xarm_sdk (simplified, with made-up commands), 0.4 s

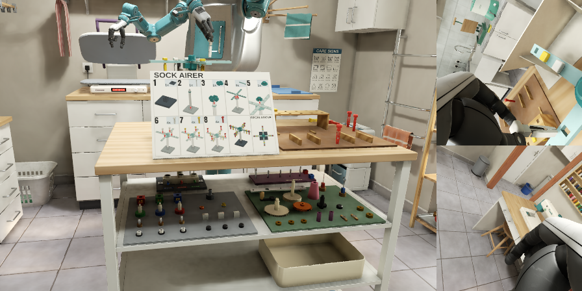R 377 -421 1234, 5 0 -100, 100 0 5, 27, tips 15 18 124, 15 76 125, 6 44 75. L 361 199 1266, -34 20 -92, -49 -87 -1, 5, tips 14 -35 124, 15 -65 125, 7 -45 63. Base. Camera 1550 1126 1208, -78 -57 -27, -59 80 2
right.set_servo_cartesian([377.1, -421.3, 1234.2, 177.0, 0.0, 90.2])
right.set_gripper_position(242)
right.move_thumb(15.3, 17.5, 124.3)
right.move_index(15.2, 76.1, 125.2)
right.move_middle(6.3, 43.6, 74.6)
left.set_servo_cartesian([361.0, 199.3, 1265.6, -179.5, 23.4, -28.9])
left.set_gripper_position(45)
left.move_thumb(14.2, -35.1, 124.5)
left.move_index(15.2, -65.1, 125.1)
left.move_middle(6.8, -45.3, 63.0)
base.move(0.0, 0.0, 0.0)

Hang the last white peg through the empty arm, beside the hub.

right.set_servo_cartesian([377.0, -420.8, 1234.6, 176.9, 0.0, 90.2])
right.set_gripper_position(238)
right.move_thumb(15.4, 17.4, 124.3)
right.move_middle(6.3, 43.6, 74.8)
left.set_servo_cartesian([365.6, 189.6, 1263.1, -179.5, 22.9, -28.6])
left.set_gripper_position(0)
left.move_thumb(14.2, -40.1, 123.5)
left.move_index(16.1, -60.1, 124.1)
left.move_middle(6.9, -44.3, 64.0)
base.move(-0.1, 0.0, 0.0)
